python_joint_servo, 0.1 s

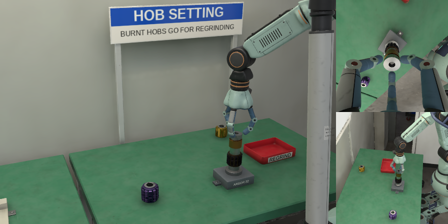R joints -35 4 116 -7 52 -153, 312 222 190, 0 0 -100, -98 -22 0, 44, tips 0 -32 145, 25 15 145, -25 15 145. Torso joints 222. Camera -756 785 701, 90 -27 -35, -29 -96 0
arm.servo_j([-0.615, 0.067, 2.018, -0.121, 0.916, -2.677])
arm.gripper.move(0.044)
arm.move_thumb(0.000, -0.032, 0.145)
arm.move_index(0.025, 0.015, 0.145)
arm.move_middle(-0.025, 0.015, 0.145)
torso.move(0.222)

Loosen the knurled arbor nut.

arm.servo_j([-0.613, 0.082, 2.031, -0.124, 0.888, -2.614])
arm.gripper.move(0.051)
arm.move_thumb(0.000, -0.033, 0.147)
arm.move_index(0.029, 0.017, 0.147)
arm.move_middle(-0.029, 0.017, 0.147)
